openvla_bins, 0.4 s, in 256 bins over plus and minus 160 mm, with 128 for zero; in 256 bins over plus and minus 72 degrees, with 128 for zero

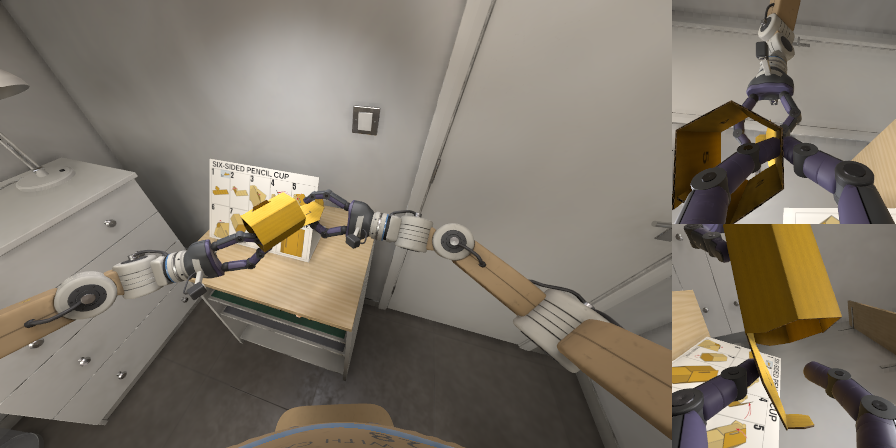R -61 -32 520, -95 -22 23, 8 -86 -51, 33, tips 0 -26 146, 0 24 147. L -153 49 481, 95 -22 21, 5 80 60, 0, tips 0 4 145, 0 -8 146. Camera 660, 0 -72 -70

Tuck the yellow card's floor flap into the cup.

130 132 135 134 132 122 67 128 129 128 128 128 128 128 128 128 128 128 128 1 128 127 127 128 128 128
